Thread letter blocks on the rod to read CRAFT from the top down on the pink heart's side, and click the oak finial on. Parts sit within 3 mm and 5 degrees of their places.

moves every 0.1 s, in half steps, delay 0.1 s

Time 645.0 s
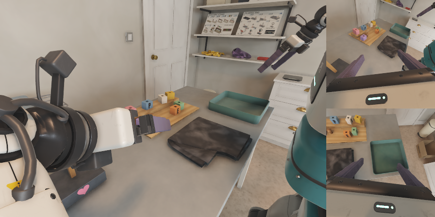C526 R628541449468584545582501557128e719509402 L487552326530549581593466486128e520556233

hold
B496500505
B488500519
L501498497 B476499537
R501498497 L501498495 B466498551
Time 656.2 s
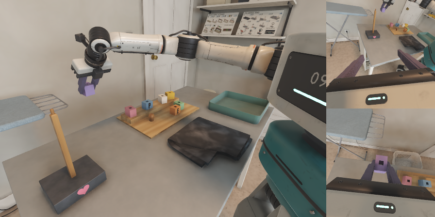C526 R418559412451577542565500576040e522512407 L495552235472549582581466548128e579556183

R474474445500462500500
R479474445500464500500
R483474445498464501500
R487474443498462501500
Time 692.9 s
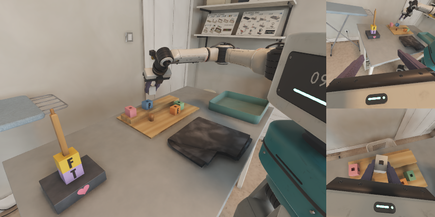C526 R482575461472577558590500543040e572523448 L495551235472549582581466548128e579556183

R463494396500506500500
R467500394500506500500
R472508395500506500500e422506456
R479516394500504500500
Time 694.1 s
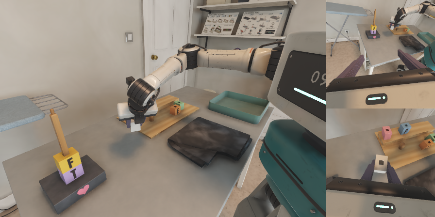C526 R471591391478576561594500534040e525523414 L495552235472549582581466548128e579556184

R509540445
R507528465
R503512482
hold
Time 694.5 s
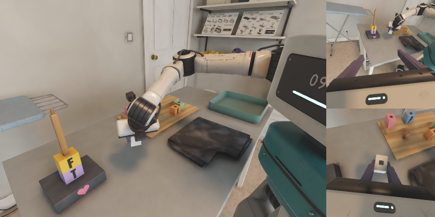C526 R472598381478576561594500534040e521527405 L495551235472549582581466548128e579556183

hold
hold
R500516500
R500534500
R500544500
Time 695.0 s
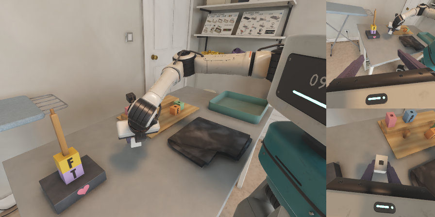C526 R472599381478577560594500534040e520528404 L495552235472549582581466548128e579556183

R500542500
R500534500
R501524502500500500527
R498512501
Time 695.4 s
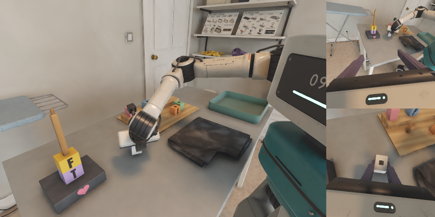C526 R473609381478577560594500534040e520533403 L495552235472549582581466548128e579556183

hold
hold
hold
hold
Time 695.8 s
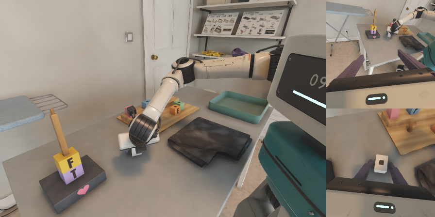C526 R472610381478577560594500534064e520534403 L495552235472549582581466548128e579556183

hold
hold
R504484491
R508468481
R510448471
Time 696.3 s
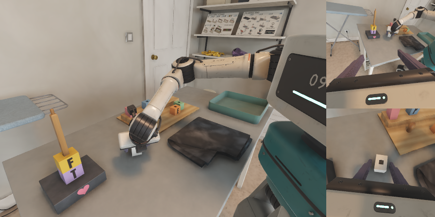C526 R473608379478577560594500534067e520533403 L495552235472549582581466548128e579556183

R510436466500498500516e489448486
R491438482500486500500e495442499
R472450507503476501500e505452520
R466472525503468501500e514472538
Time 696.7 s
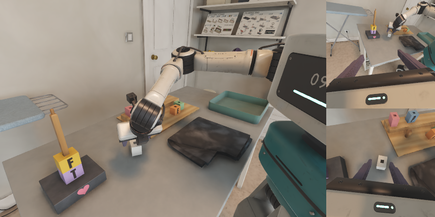C526 R473597374475577559592501539067e519524401 L495552235472549582581466548128e579556183

R470488527501464502500
R479496524501462502500
R486498520503462501500
R493500516503462501500
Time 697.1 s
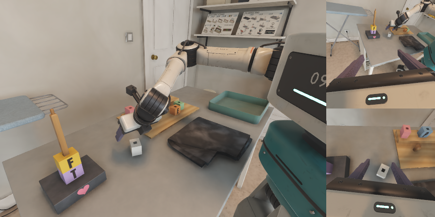C526 R467593380457575550577501564083e523519411 L495552235472549582581466548128e579556184

R498502513501462502500
R504504511501462502500
R507504508501464502500
R510504506501464502500
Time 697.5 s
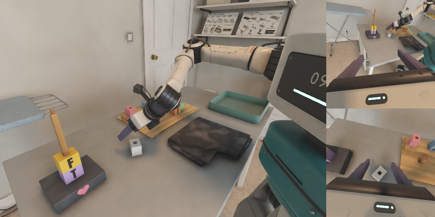C526 R467593383445574539558500582083e531518422 L495552235472549582581466548128e579556184

R514504503501462502500e547490547
R515504502501462502500e551490546
R517506501500462500500e559502548
R520508502500462500500e562506545
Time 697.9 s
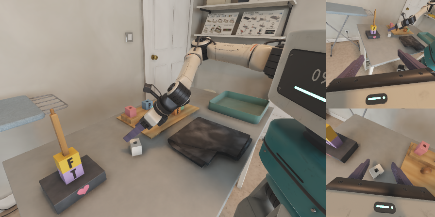C526 R470594384435573520529500596083e541516432 L495552235472549582581466548128e579555184

R522504501499464503500e565504543
R525506499499464503500
R524508497501462502500
R524506497499462503500e573516533
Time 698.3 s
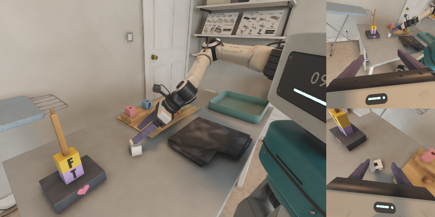C526 R475595383431572501501500600083e556518442 L495552235472549582581466548128e579556184

R527508498498464501500e573518529
R527506498498466501500e563514520
R523506496501470502500e552508513
R518506499501478502500
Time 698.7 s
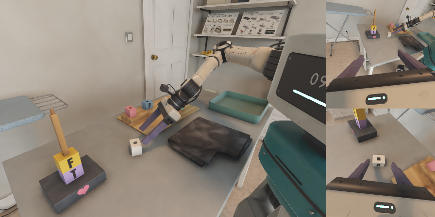C526 R480597383432571482475500597083e571521447 L495551235472549582581466548128e579556183

R513504499500484500500
hold
hold
R500500500500500500500
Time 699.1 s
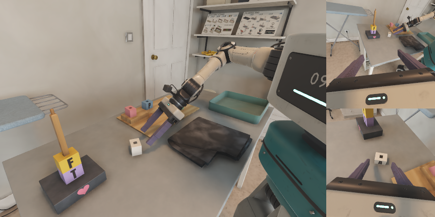C526 R483597382434571476465500594083e576522449 L495552235472549582581466548128e579556183

hold
R500502500
R492510498
R483518494
R472528491
R465534488498502501500
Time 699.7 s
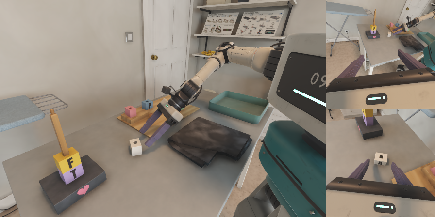C526 R481599382434571476465500594083e573522448 L495552235472549582581466548128e579556183

R466536486e455522483
R469534488
R476528491
R483518494
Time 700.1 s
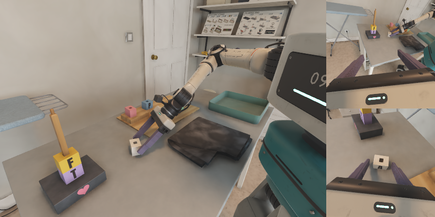C526 R474606379434571476466500594083e564525445 L495552235472549582581466548128e579556183

R491510496
hold
hold
R501498502500500500460
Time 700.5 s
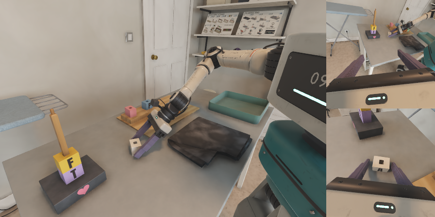C526 R471610378433570476466500594083e561527444 L495552235472549582581466548128e579556183

R500498500500500500460
R500500500500500500460
R500500500500500500471
hold
